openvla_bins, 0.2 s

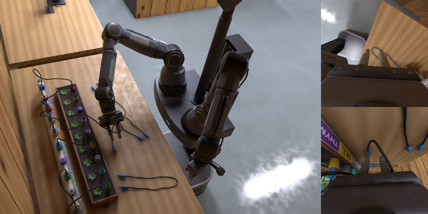R -219 148 1508, 21 94 25, 87 -30 40, 29. L 143 283 1290, -13 63 76, -72 47 -51, 28. Base. Camera 1326, 13 -63 -76

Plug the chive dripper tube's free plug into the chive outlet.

126 137 123 127 135 136 68 128 128 128 128 128 128 66 128 128 128
